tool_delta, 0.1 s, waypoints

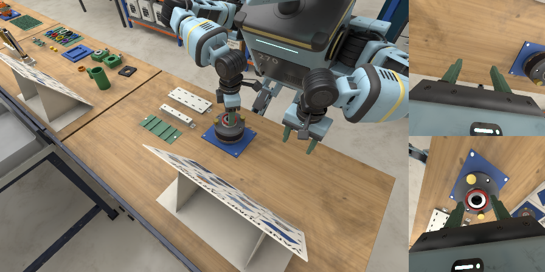R 49 587 569, 0 100 0, 11 0 -99, 60. L 241 560 410, 0 100 -1, -76 1 64, 64. Base. Camera 1522, -5 77 63, 100 7 0

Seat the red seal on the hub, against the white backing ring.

R500500500500500500488 L501500501500500501500 B500500500
